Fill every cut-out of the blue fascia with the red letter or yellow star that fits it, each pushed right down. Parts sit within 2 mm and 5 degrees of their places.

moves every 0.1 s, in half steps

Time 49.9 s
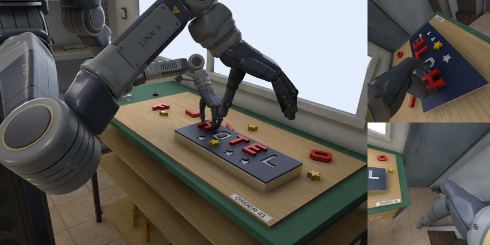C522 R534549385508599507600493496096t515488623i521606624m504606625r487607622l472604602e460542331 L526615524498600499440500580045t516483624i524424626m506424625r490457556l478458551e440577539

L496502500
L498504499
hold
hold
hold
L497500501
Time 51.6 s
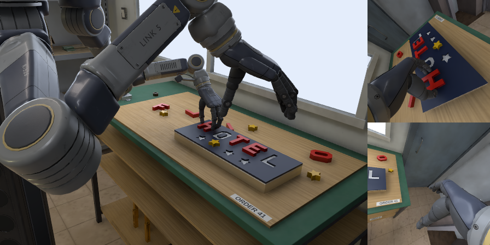C522 R534549385508599507600493496096t515488623i521606624m504606625r487607622l472604602e460542331 L526615524498600499440500580055t515489625i524418626m506418625r490458558l478459552e439577540

L494478506500496500500m500499500r500502507l500501504
L487474513500490500500r500501504
L473462532500472500500l500500502
L456454555502454501500r500500502
L438466577502438501500r500500502
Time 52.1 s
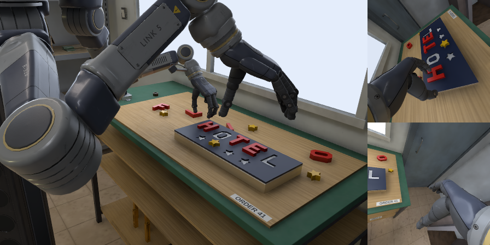C522 R534549385508599507600493496096t515488623i521606624m504606625r487607622l472604602e460542331 L521606531498600499425499566057t515489625i524417626m506417625r490459563l478460557e432579539

L428486589503426499500r500500502l500500502
L424496596503420499500r500500502
L425498597502420501500r500500502
L425498597502420501500l501500501e482526427
L425500597503420499500e505524423
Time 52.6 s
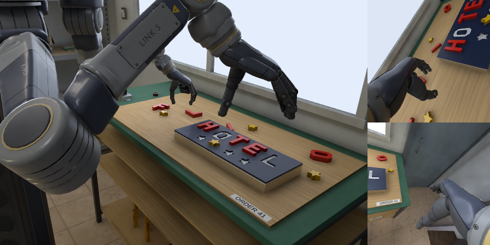C522 R534549385508599507600493496096t515488623i521606624m504606625r487607622l472604602e460542331 L501604556499600499400499498057t515489625i524417626m506417625r490460566l478460559e419588521

L424502596502422501500l501501501e512518439
L427504591502426501500
L439516580502436501500
L450532565502448501500
L465554544502464501500
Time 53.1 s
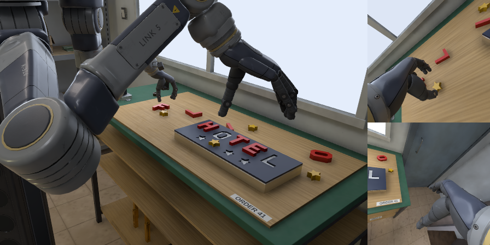C522 R534549385508599507600493496096t515488623i521606624m504606625r487607622l472604602e460542331 L483608579500600500421500439057t515489625i524417626m506417625r490460566l479461560e420591510

L480564525502480501500
L491552511500490500500
L496530502
L497512501
hold
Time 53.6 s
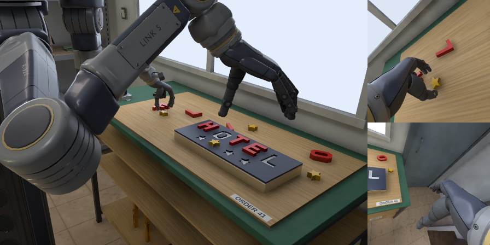C522 R534549385508599507600493496096t515488623i521606624m504606625r487607622l472604602e460542331 L480619582500600500428500431057t515489625i524417626m506417625r490460566l479461560e421592504

hold
hold
L501502498t500495500i500504500m500505500
hold
L500504500i500505500m500505500
Lt500496500i500506500m500505500
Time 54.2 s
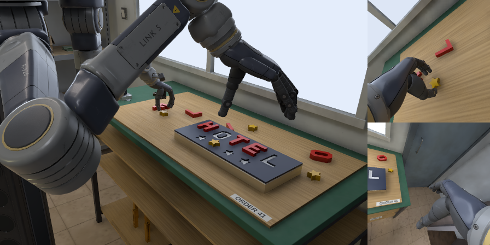C522 R534549385508599507600493496096t515488623i521606624m504606625r487607622l472604602e460542331 L480620582500600500428500431047t515485625i524422626m506423626r490460566l479461560e421592504

L499502502501502498500t500496500i500506500m500505500
L499502502t500496500i500507500m500505500
L498506499t500496500i500507500m500505500
L498510499t500496500i500507500m500505500
L498516499t500495500i500507500m500505500
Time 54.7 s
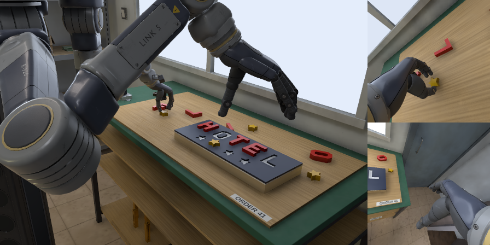C522 R534549385508599507600493496096t515488623i521606624m504606625r487607622l472604602e460542331 L481621582500600500427500432033t515479625i524432626m506430626r490460566l479461560e421592504

L497522501t500495500i500507500m500505500
L499518502t500495500i500507500m500506500
L499510502t500495500i500508500m500506500
Lt499494500i500508500m500506500
Lt499500500i499508499m500506500
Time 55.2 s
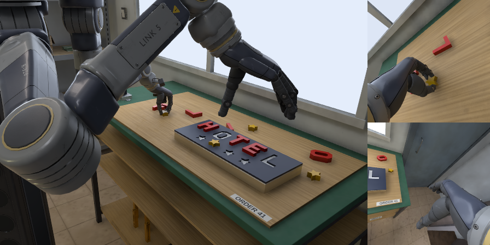C522 R534549385508599507600493496096t515488623i521606624m504606625r487607622l472604602e460542331 L481625583500600500427500432018t515474625i525442627m506439626r490460566l479461560e421592503

Li499504498m500506499
L498500499m500507499
Lm500506499
Lt501497499m500506499
Lt501494499m500502499
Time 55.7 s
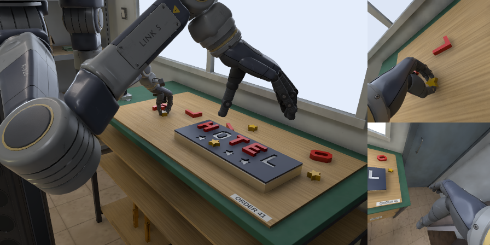C522 R534549385508599507600493496096t515488623i521606624m504606625r487607622l472604602e460542331 L481625582500600500427500432018t514477625i524444625m506444626r490460566l479461560e421592502

Lt501486497i499503499m500505497r500500499l500500499
Lt502480496i498507498m499508496r500500497l500500497
Lt502476494i498509497m499510495l501500497
Lr500500497
Lt501485496i498508497m500508496r500500497l501499497
L497498501
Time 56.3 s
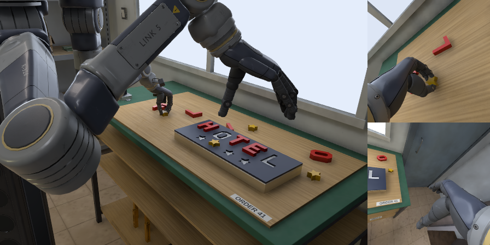C522 R534549385508599507600493496096t515488623i521606624m504606625r487607622l472604602e460542331 L481625582500600500427500432015t515473625i524443626m506444626r490460562l479461556e421592502

L497492501r500500497l500500498
L498480499r500500497l500500498
L505454489
L510432476r500499497l500499498
L523422451500502500500
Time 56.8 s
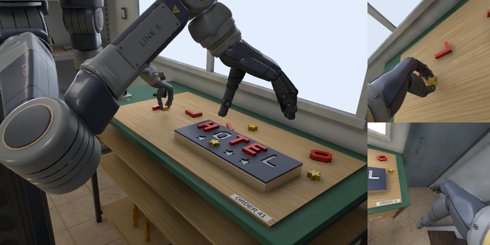C522 R534549385508599507600493496096t515488623i521606624m504606625r487607622l472604602e460542331 L482616580500600500427501431015t515474625i524444626m506444626r490460558l479460553e421592504

L535426425500504500500t501483495l500499499
L544448407500504500500t501481495i498509497r500499499l500499499
L550472397500504500500t501480494i498510496m500509495
L551490392499504502500t501479494m500510495r499499499
L549498391497504501500r499499499
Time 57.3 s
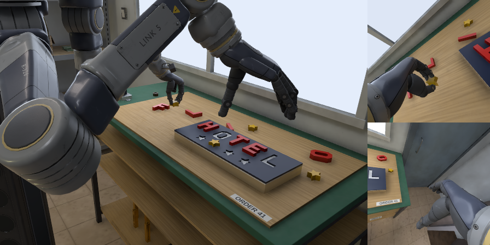C522 R534549385508599507600493496096t515488623i521606624m504606625r487607622l472604602e460542331 L495604555500600501425500434014t515473625i525444626m506443626r490458556l478459551e421592499

L550500394498504499500i497510496
L548500393500504500500
L549500391500504500500
L548500393498504499500
L544500395498504499500
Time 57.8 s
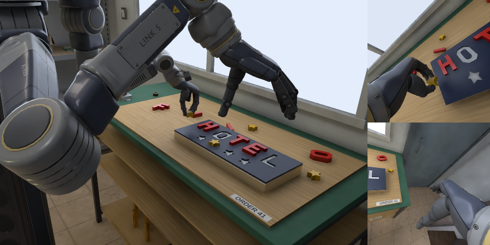C522 R534549385508599507600493496096t515488623i521606624m504606625r487607622l472604602e460542331 L509604526500600501423501437015t515473625i525444625m507443626r490458556l478458551e421592500

L542500399498504499500
L537500415498504499500e551492555
L529500431e550490548
L519504455e537492528
L510510473497502501500e518496509
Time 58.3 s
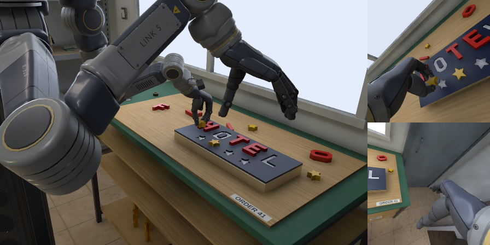C522 R534549385508599507600493496096t515488623i521606624m504606625r487607622l472604602e460542331 L519605504500600501421501439015t515473625i525444625m507443626r490458556l478458551e432591512

L503528488t502482495i497509497m499509496r500499500
L499544497t501485496i498507497m499508496
L497542501
L497528501i498508497
L499514502
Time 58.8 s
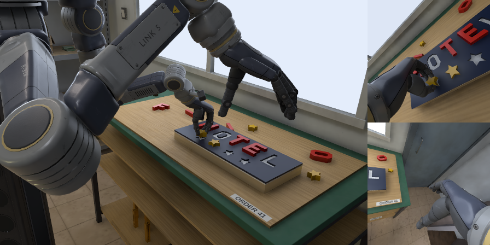C522 R534549385508599507600493496096t515488623i521606624m504606625r487607622l472604602e460542331 L519613502500600500421500439015t515474625i524444625m506443626r490457556l478458551e428592508

hold
hold
L497498501
hold
L496500502503500499500
L496502502504500498500
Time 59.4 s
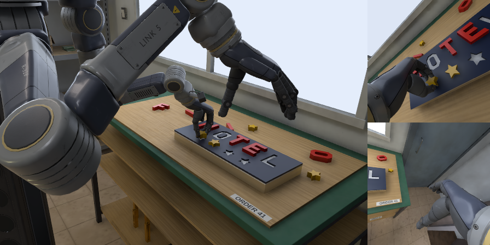C522 R534549385508599507600493496096t515488623i521606624m504606625r487607622l472604602e460542331 L519614503500600501421500439015t515474625i524443626m506443626r490457556l478458551e427592507

L497506501
L499508502
hold
hold
hold
hold
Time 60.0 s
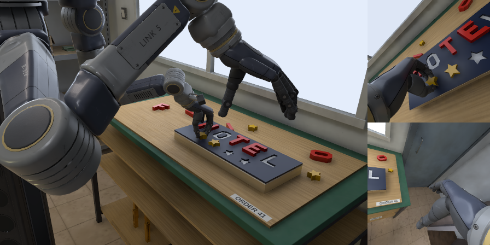C522 R534549385508599507600493496096t515488623i521606624m504606625r487607622l472604602e460542331 L519616503501600502421502439015t515474625i524443626m506443626r490457556l478458551e426592506

L497504501
L497508501
L497506501
hold
Lt501483495i498509496
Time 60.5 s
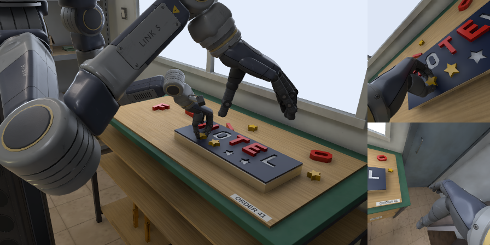C522 R534549384508599507600493496096t515488623i521606624m504606625r487607622l472604602e460542331 L519617503501600501421502439015t515473625i524443626m506443626r490457556l478458551e425592506

Lt501481495i497510496m500509496
Lt501485496i498508497m500507497
Lt500495499i499503499m500503499
L497500501t500501500i500499500m500499500
Lt500502500i500498500m500498500
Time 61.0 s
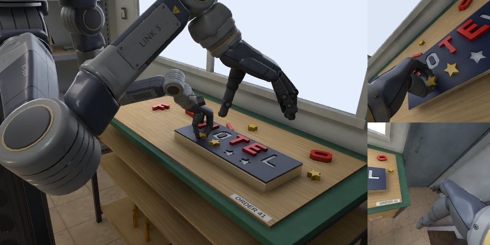C522 R534549385508599507600493496096t515488623i521606624m504606625r487607622l472604602e460542331 L519616503501600501421502439016t515474625i524443626m506443626r490457556l478458551e425592506

Lt500503500i500497500m500497500
L499498502t500505500i500496500m500496500
L499494502t500510499i501486499m500485499r500502503l500501501
L497488501t500507500i499486500m500484499r500501503l501502505
L496482502t500501500i499491500m500491499r500502507l500501504
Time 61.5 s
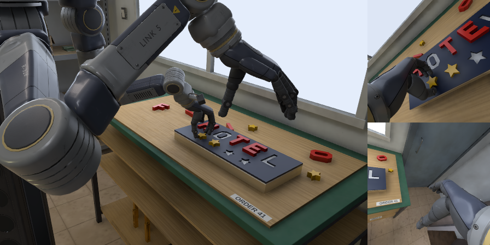C522 R534549385508599507600493496096t515488623i521606624m504606625r487607622l472604602e460542331 L519615503501600502421502439038t515483624i525430625m506429625r490458558l478460553e426592506

L497478508t500495500i499499500m500499500r500500504l500501503
L497474520r500500504l500500502
L495462546500502500500m500502500r500500502
L492454577r500500502l501500502
L488466606500504500500r500500502
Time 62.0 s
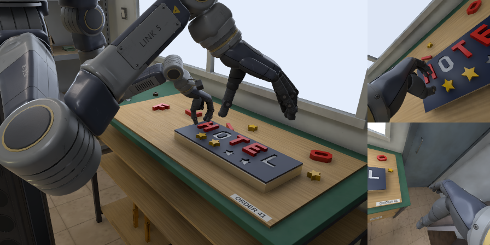C522 R534549384508599507600493496096t515488623i521606624m504606625r487607622l472604602e460542331 L518606515501600502420502440034t515478624i524428625m506428625r490459564l478460557e427592508

L485484625499506502500l500500502e492498514
L486494633r500501501l500500502e493496522
L486498635500504500500r500501501e500494531
L486500633500506500500e503490540
L486498633e506486551
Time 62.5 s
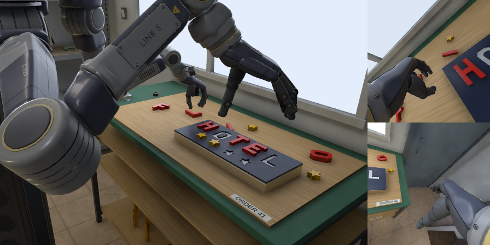C522 R534549385508599507600493496096t515488623i521606624m504606625r487607622l472604602e460542331 L515605547500600500417500444034t515478624i524428625m506429625r490460566l478461559e426590515

L485498630500504500500e506482558
L487502624500504500500e506480558
L488514606500504500500e504482547
L489530585e500488531
L493550557503502499500e496496510
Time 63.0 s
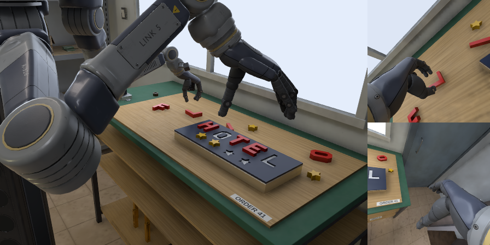C522 R534549385508599507600493496096t515488623i521606624m504606625r487607622l472604602e460542331 L511609580499600500415499447034t515478624i524428625m506429625r490460566l478461560e427586528

L494562532
L497550512
L498530503
L498512499500500500500
hold
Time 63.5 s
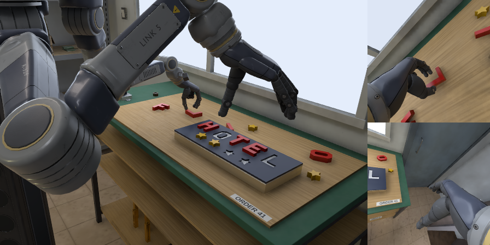C522 R534549385508599507600493496096t515488623i521606624m504606625r487607622l472604602e460542331 L511619583499600500415500448034t515478624i524428625m506429625r490460566l478461560e426586527

hold
L498508499t500497500i500504500m500504500
L498516499499500497500t500496500
L498522496t500496500i500505500m500504500
L498522499t500496500i500505500m500504500
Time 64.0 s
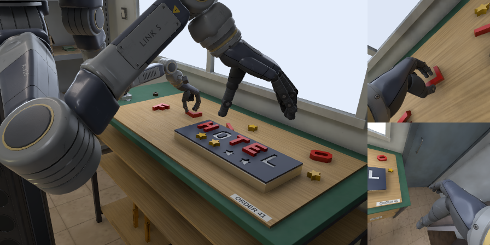C522 R534549385508599507600493496096t515488623i521606624m504606625r487607622l472604602e460542331 L511623582500600500415500448026t515474624i524433625m506433625r490460566l478461560e426587526

L498518499t500497500i500505500m500504500
L498508499t500497500i500505500m500504500
L498502499t500497500i500505500m500504500
Lt500496500i500505500m500504500
Lt500496500i500505500m500504500
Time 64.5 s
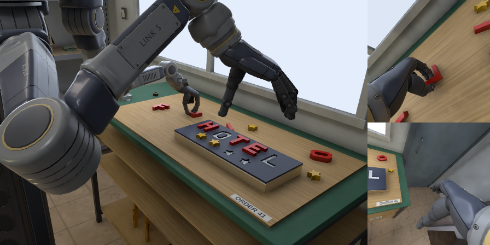C522 R534549385508599507600493496096t515488623i521606624m504606625r487607622l472604602e460542331 L511625582500600500415500448014t515469624i524441625m506439625r490460566l478461560e426587525

Lt500496500i500505500m500505500
Lt500501500i500501500m500505500
Lm500502500
Lt500492498i499504499m500502499r500500499l501500499
Lt501483495i498508497m500504497r500500497l501500498
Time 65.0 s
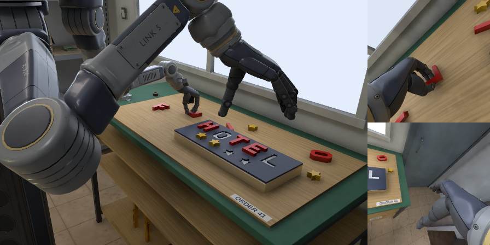C522 R534549385508599507600493496096t515488623i521606624m504606625r487607622l472604602e460542331 L511625582500600500415500448011t515469624i524443626m506443625r490460566l479461559e426587525

Lt502479493i498510496m500506496l501500497
Lt502481494m500507496r500500497
Lr500500497l501500498
Lm499508497r500500497l500500498
Lr500500497l500500498
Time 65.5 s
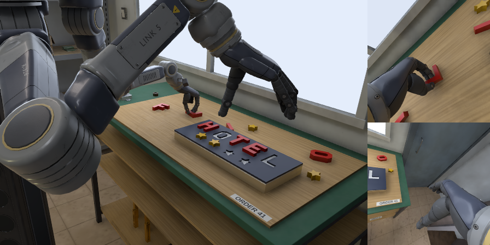C522 R534549385508599507600493496096t515488623i521606624m504606625r487607622l472604602e460542331 L511625582500600500415500448009t515467624i524443625m506442625r490460561l479460555e426587525

L497490501
L498478499r500499497l500499498
L502454489500504500500
L511432474500510500500
L525420449500518500500r500499498l500499498
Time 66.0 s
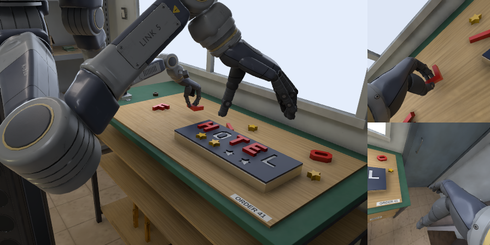C522 R534549385508599507600493496096t515488623i521606624m504606625r487607622l472604602e460542331 L513614579501600500412501452009t515467624i524443625m506442625r490459558l478459553e427586527

L536422423500526500500e515488526
L544442403500532500500
L551464392499536502500r499499499
L553482389499538502500
L553494389498540499500
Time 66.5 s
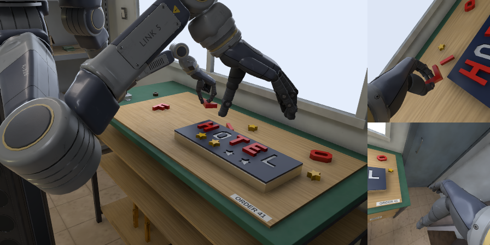C522 R534549385508599507600493496096t515488623i521606624m504606625r487607622l472604602e460542331 L527602551500600500402500483009t515467624i524443625m506442625r490458556l478458551e433584530

L553498389498540499500
L552498391500538500500e538486512
L550500390500538500500e542482512
L552498391498538499500e550480510
L553498389498538499500e558478505
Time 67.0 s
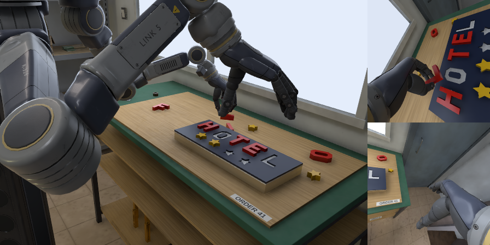C522 R534549385508599507600493496096t515488623i521606624m504606625r487607622l472604602e460542331 L542602521499600500402499519009t515467624i524443625m506442625r490458556l478458551e444580533

L553498389498538499500e566474501
L553498389498538499500e569470496
L552498391499538497500e574466487
L552498391501538498500e577462479
L552498391498538499500e580458470
